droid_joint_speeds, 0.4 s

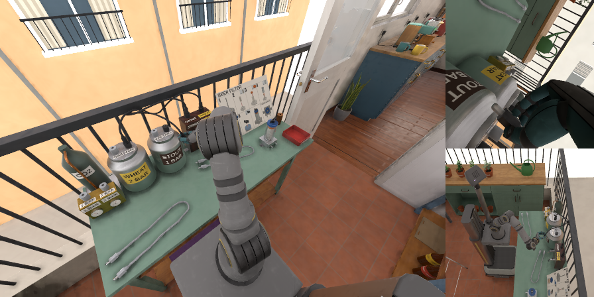R joints 10 31 -29 101 -96 -90 -29, 529 -79 1004, 88 30 -36, -35 94 -6, 11, tips 13 26 104, 18 51 105, 3 49 105. Torso joints 518. Base. Camera 3 110 1490, 54 -42 -73, -61 -79 0

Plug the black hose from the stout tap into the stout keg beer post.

[-0.04, 0.27, 0.32, -0.35, 0.79, 0.30, -0.24, 1.00, 0.000, 0.000, 0.000, 0.000, 0.000, 0.000, 0.000, 0.000, 0.000, 0.000, 0.000, 0.000, 0.000]
